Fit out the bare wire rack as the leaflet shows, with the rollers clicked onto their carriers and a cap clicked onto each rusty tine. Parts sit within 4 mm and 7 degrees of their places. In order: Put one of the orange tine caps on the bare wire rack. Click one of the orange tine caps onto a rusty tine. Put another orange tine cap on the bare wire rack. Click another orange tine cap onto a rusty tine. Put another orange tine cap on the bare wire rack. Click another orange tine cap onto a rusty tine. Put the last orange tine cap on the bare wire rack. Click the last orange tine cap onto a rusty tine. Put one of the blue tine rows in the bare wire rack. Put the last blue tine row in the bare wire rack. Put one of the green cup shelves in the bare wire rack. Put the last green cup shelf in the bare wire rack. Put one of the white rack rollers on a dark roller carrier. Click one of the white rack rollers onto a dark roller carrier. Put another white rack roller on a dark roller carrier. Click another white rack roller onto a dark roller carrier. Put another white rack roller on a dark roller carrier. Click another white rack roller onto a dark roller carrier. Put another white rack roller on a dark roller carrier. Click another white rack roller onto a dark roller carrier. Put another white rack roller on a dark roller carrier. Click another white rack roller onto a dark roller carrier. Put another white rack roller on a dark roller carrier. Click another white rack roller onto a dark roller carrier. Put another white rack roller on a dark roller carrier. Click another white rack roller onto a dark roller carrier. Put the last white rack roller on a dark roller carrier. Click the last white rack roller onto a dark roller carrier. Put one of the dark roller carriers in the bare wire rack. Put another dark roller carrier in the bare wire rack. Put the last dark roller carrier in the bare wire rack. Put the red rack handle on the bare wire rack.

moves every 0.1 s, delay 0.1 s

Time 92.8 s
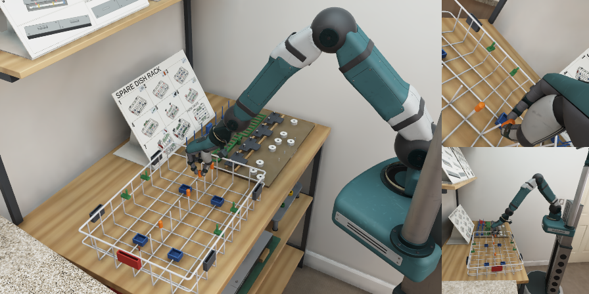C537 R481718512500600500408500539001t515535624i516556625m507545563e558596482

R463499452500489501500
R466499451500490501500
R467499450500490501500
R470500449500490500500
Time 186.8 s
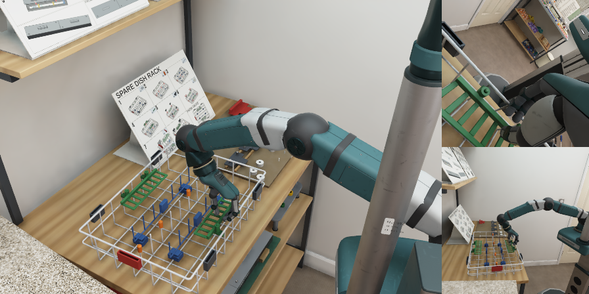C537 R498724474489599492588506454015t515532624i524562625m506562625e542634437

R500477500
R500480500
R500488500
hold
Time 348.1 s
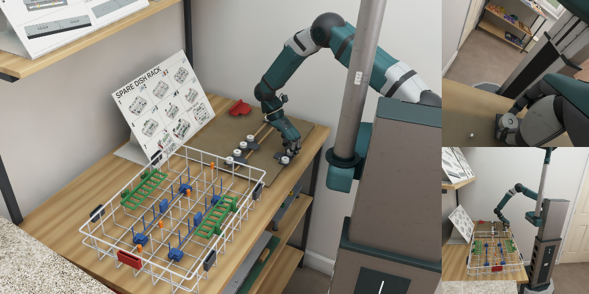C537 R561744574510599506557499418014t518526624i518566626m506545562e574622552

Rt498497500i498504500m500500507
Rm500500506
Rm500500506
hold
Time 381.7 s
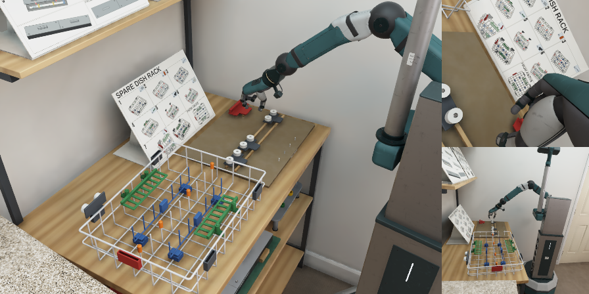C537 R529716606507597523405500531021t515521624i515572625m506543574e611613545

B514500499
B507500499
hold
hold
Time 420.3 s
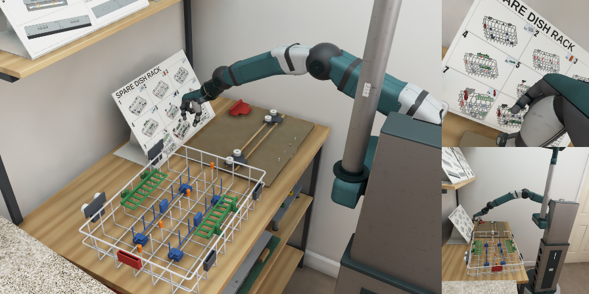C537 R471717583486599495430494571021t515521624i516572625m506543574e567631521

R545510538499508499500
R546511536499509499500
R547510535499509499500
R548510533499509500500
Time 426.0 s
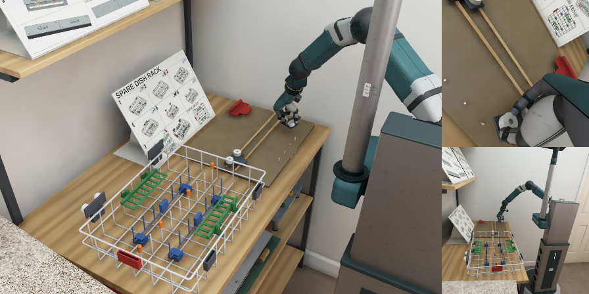C537 R565731602546589500418543538010t518529624i516563625m506545563e597613537

R517497472492473490500t503526490i504476490
R518497472491472491500
R518497471491472491500t498526490
R518497471490472492500
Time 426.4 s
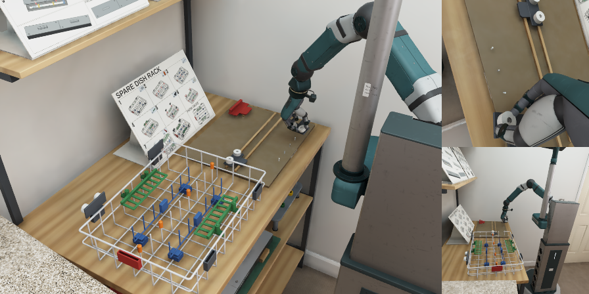C537 R572730591556582511418557500009t523529624i516563625m506545563e597609534

R518497471490472493500
R518497472489472494500
R517497472489472495500t498525490i503475489
R517497473488473496500
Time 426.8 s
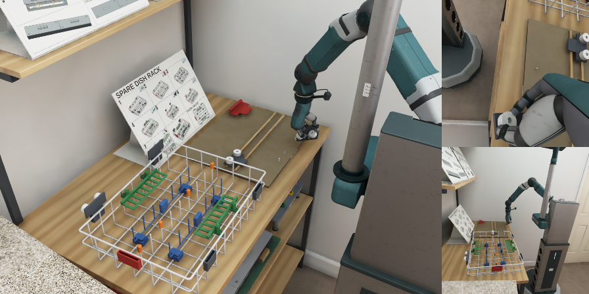C537 R580728579556579523431560460009t521529624i517563625m506545563e598605531

R515498477488473497500
R511499484487473498500t505525491i496473488
R505501495486473499500t510524491i494473487
R499503506486474500500
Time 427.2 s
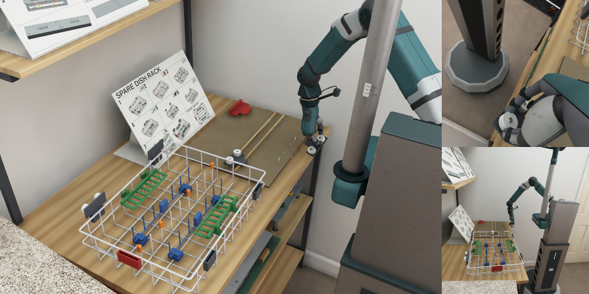C537 R584728572550582529452554431007t512531623i524562625m506545563e598603529

R495506517485474501500t509526490i502475489
R490507525484474502500
R488508529484475504500t501526490i500474488
R486509531484475505500t504526490i494473487
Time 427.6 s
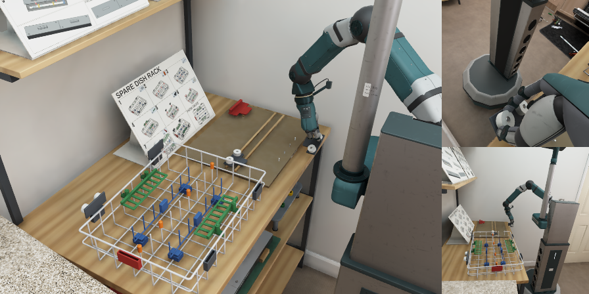C537 R582730579536590526486533407009t518530624i528562625m506545563e596612536

R486509531483476506500
R486509530483477507500t509526490i499474488
R488512526486481507500t504526490i504477491
R491517519490487505500
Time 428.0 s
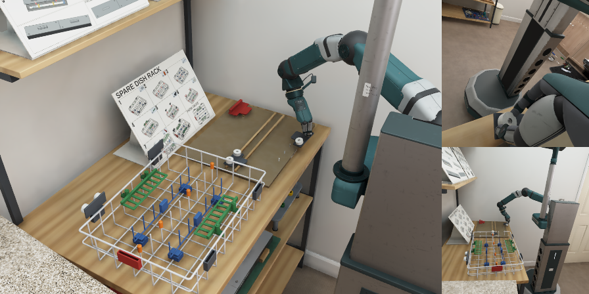C537 R576734591520597513516509402009t523529624i515562625m506545563e593632544

R494516510494493503500t498525490
R496509504t497525491i504476490
R498502501500499501500
hold
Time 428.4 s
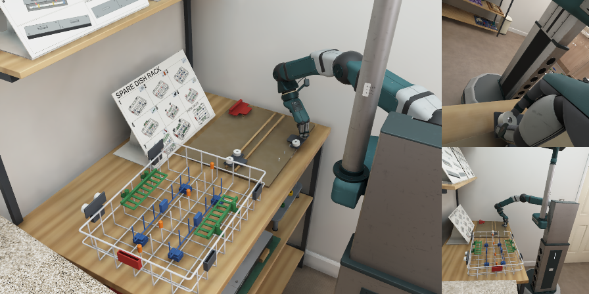C537 R574739595516598507525502403009t523530624i515563625m506545563e592649547

R500499500
Rt497525491i505475490
R500500499501499501500
R500500499501498502500
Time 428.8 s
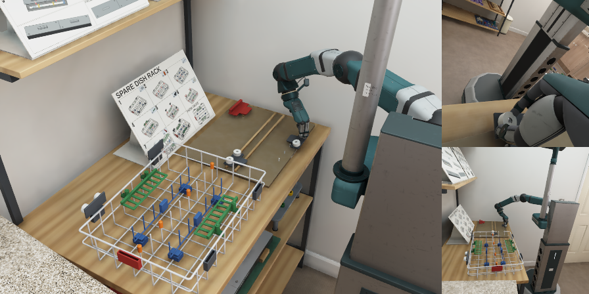C537 R574739595515599507526503403009t521530624i517563625m506545563e592649547

R500500499502497503500i502474488
R501500499502497504500
R501500499502496504500
R501500499501496504500t503526490i505475490
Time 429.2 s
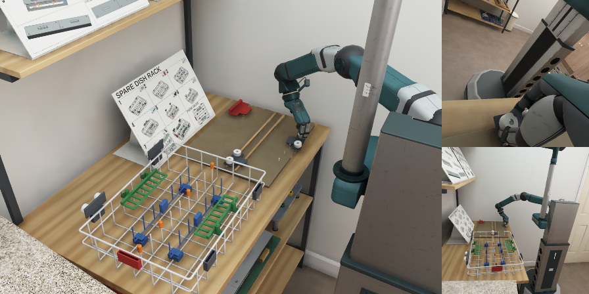C537 R574740595511599510529506404010t517529624i515563625m506545563e593644547

R500503499501497503500
R500507500501498502500
R499509500
R498510501
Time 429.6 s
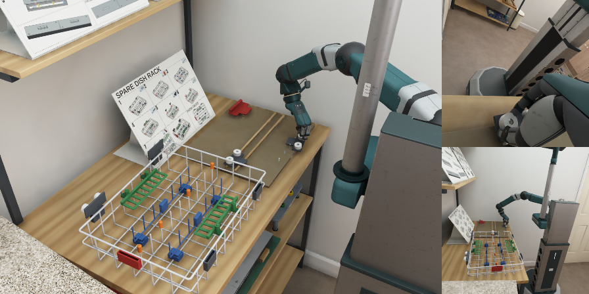C537 R573742595506599512533509406009t518529624i515563625m506545563e593642547

R497508501
Rt500526490
hold
hold
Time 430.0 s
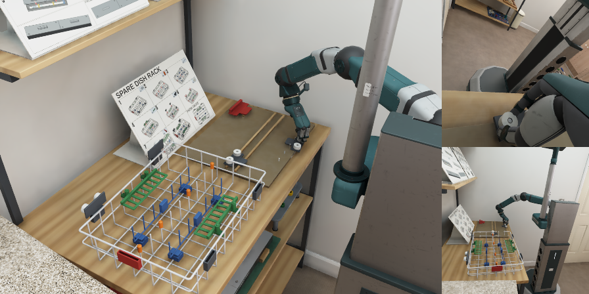C537 R573744595506599512533509406009t519529624i516563625m506545563e592645547

Rt499519494i503480493
Rt500507498i501493498
Rt500499500i500501500
R498501500t500497500i500503500
Rt500495500i500504500
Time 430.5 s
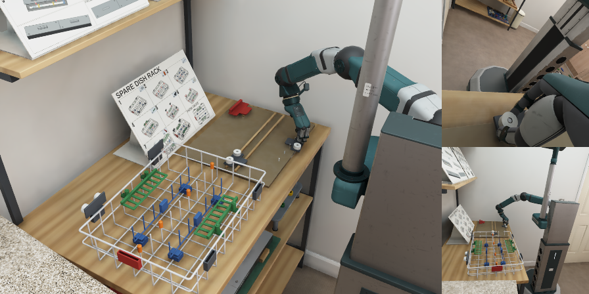C537 R573744595506599512533509406012t519528624i515565625m506545563e592645547

Rt498494500i500506500m500498503
R500501500t497495500i500507500m500498507
Rt497498500i499507500m500499509
R501500500i500506500
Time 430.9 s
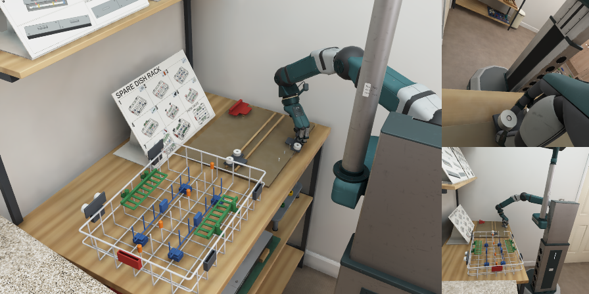C537 R572744595506599512533509406019t517522624i516570625m506543568e592645547

Rt498500501i499504501m500501504
Rt499505500i500497500m500500502
Rt500512498i501487498m500500499
Rt502520495i503479495m500500497
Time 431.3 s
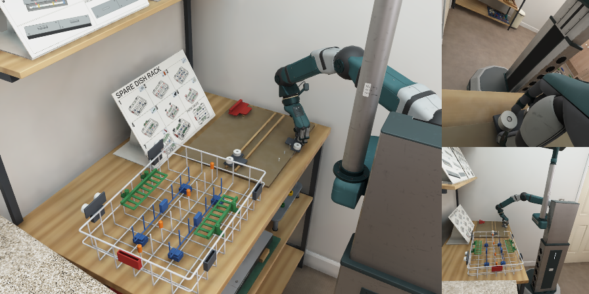C537 R573744595506599512533509406018t515524624i515572625m506544573e592645547

R500499499t501511497i502487497
R503489494503503500500t499491501i499507501m500500502
R506480486508506499500t499489502i498509502
R512482474514512499500t499489502i498509502
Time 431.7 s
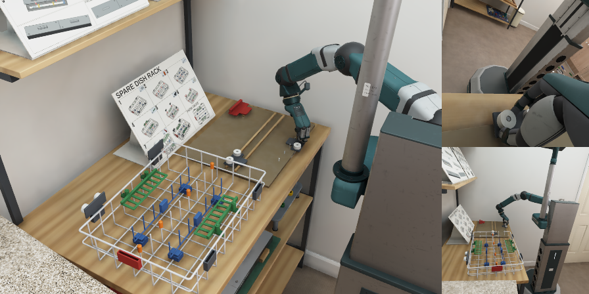C537 R573742594507599515531512406013t515527624i516568625m507543572e592642546

R517492463518518499500t500496500i499502500m500500502
R520499457520521500500t500501500i500499500
R519501455520522502500
R514501455520523504500i500499500
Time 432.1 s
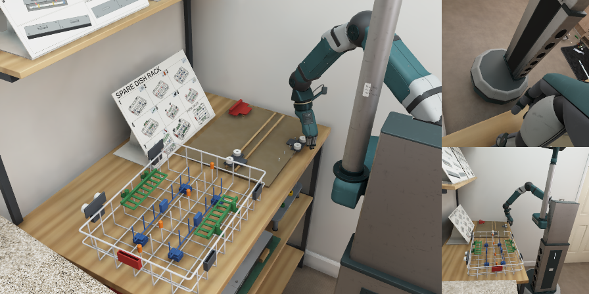C537 R580739580514592537506537407022t515521625i515572626m507543574e595616538

R506501457520522506500
R489501461520521509500
R472501464519519513500
R460501465517518516500
